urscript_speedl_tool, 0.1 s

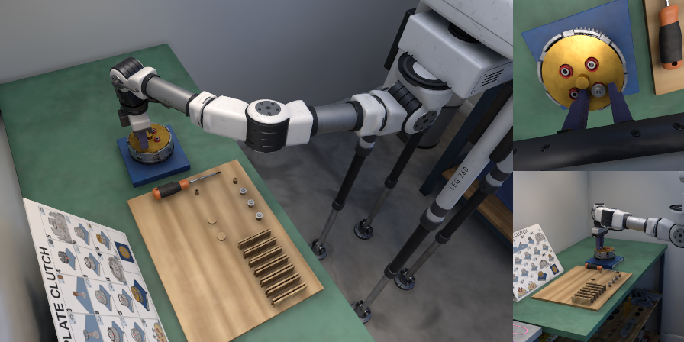R -261 828 754, -1 100 0, 40 0 -91, 29. Base. Camera 933, 5 78 62, 100 -7 0

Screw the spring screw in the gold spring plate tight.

speedl(in_tool([-0.007, 0.004, 0.004, -0.01, -0.01, -1.93]), a=5)
rq_move(177)
set_base([0.000, 0.000, 0.00])
